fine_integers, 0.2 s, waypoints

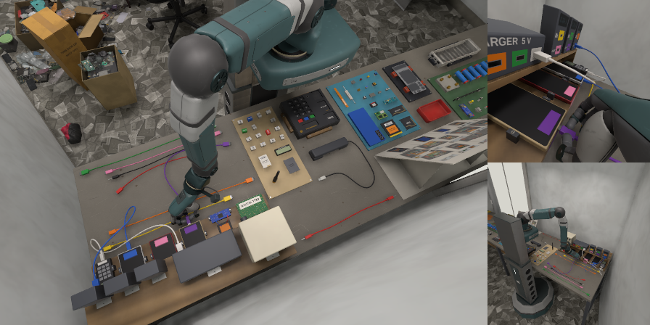R 333 -450 826, 41 -2 -91, 1 -100 3, 1, tips 17 34 107, 19 56 108, 7 45 62. Base. Camera 520 -355 1690, -33 18 -93, 40 92 3
33348,-45046,82645,30479,224,6459,102,1663,3423,10667,1856,5575,10816,679,4476,6216,0,0,0

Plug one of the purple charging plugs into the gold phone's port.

33633,-45360,82655,30481,242,6403,1,2029,5715,9168,2358,3460,9205,677,4473,6226,12,0,5
